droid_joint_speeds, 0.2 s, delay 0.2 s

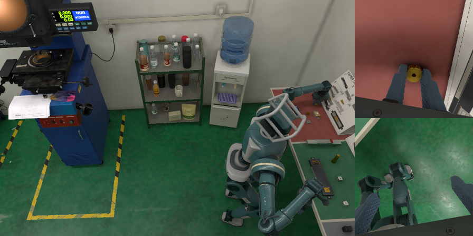R joints 12 94 25 135 -58 112 -116, 243 -332 212, 0 1 -100, -21 -98 -1, 110. L joints 63 64 -46 46 -112 95 73, 453 645 19, 0 2 -100, 99 12 0, 22. Torso joints 336. Base. Camera -226 -1044 1654, -18 61 -77, 97 24 -3

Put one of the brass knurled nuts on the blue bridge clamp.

[0.00, 0.01, 0.00, 0.00, 0.00, -0.01, 0.00, 0.00, 0.00, 0.30, 0.12, 0.58, 0.13, 0.36, 0.83, 0.87, 0.000, 0.000, 0.000, 0.00]
